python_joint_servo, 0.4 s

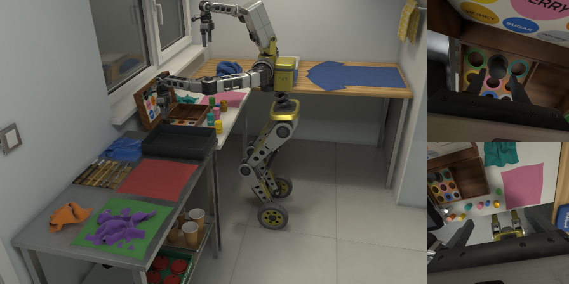R joints 153 -4 -130 55 -19 103 -137, 403 0 434, 0 0 -100, 0 -100 0, 110. L joints 90 41 -87 54 88 -92 12, 573 362 107, 0 0 -100, 0 -100 0, 51. Torso joints 350. Base. Camera -242 2148 959, 25 -84 -48, -96 -26 -5
right.servo_j([2.663, -0.072, -2.269, 0.965, -0.324, 1.793, -2.386])
right.gripper.move(0.110)
left.servo_j([1.572, 0.723, -1.526, 0.940, 1.542, -1.605, 0.213])
left.gripper.move(0.051)
torso.move(0.350)
base.move(0.000, 0.000, 0.000)

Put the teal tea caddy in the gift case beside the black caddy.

left.servo_j([1.562, 0.819, -1.513, 1.168, 1.544, -1.621, 0.345])
left.gripper.move(0.054)
